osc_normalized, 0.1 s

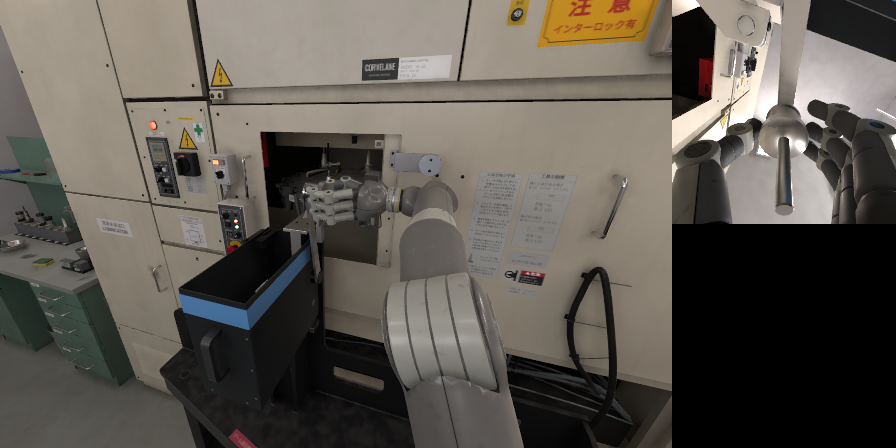R 697 307 1702, 17 98 0, -96 17 -24, 53, tips 0 -39 176, 30 37 178, 0 37 178, -30 37 178. Base. Head 8 22. Camera 32 171 1890, 92 13 -37, 14 -99 0

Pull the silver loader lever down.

[0.000, 0.000, 0.000, 0.000, 0.000, 0.000, 0.56, 0.000, 0.057, -0.026, 0.000, -0.033, -0.007, 0.000, -0.035, -0.007, 0.000, -0.033, -0.007, 0.000, 0.000, 0.000, 0.000, 0.000]
